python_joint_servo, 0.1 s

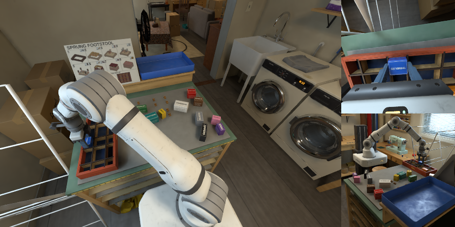R joints -44 44 86 4 47 -47, 500 444 83, 0 7 -100, 100 -2 0, 50. Torso joints 544. Base. Camera 0 127 715, 65 -20 -73, -30 -95 0
arm.servo_j([-0.771, 0.770, 1.497, 0.069, 0.826, -0.821])
arm.gripper.move(0.050)
torso.move(0.544)
base.move(0.000, 0.000, 0.000)

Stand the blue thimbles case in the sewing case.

arm.servo_j([-0.770, 0.772, 1.504, 0.076, 0.809, -0.828])
arm.gripper.move(0.060)
